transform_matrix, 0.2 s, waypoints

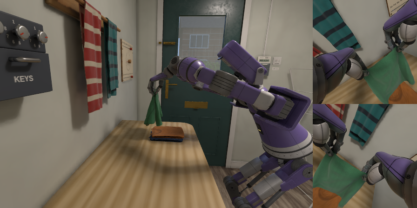R 679 -142 300, 16 7 -98, 98 12 17, 0, tips 13 43 122, 22 57 125, 4 59 125, -12 52 122. L 677 -10 300, 15 -13 -98, -98 13 -17, 0, tips 17 -42 123, 16 -58 126, 4 -55 124, -13 -50 122. Base. Camera 610 982 449, 6 -98 -21, -100 -6 2
right matrix: -0.135 0.977 0.164 0.679 0.989 0.124 0.075 -0.142 0.053 0.172 -0.984 0.300; gripper: 0.000; thumb: 0.013 0.043 0.122; index: 0.022 0.057 0.125; middle: 0.004 0.059 0.125; ring: -0.012 0.052 0.122
left matrix: -0.153 -0.976 0.154 0.677 -0.983 0.133 -0.129 -0.010 0.106 -0.171 -0.980 0.300; gripper: 0.000; thumb: 0.017 -0.042 0.123; index: 0.016 -0.058 0.126; middle: 0.004 -0.055 0.124; ring: -0.013 -0.050 0.122
base: 0.000 0.000 0.000

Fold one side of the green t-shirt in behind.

right matrix: -0.133 0.977 0.165 0.689 0.990 0.122 0.075 -0.140 0.053 0.174 -0.983 0.299; thumb: 0.019 0.065 0.111; index: 0.020 0.041 0.118; middle: 0.004 0.050 0.121; ring: -0.012 0.053 0.122
left matrix: -0.153 -0.976 0.157 0.689 -0.983 0.133 -0.130 -0.009 0.106 -0.174 -0.979 0.299; thumb: 0.019 -0.067 0.111; index: 0.020 -0.038 0.118; middle: 0.005 -0.048 0.121
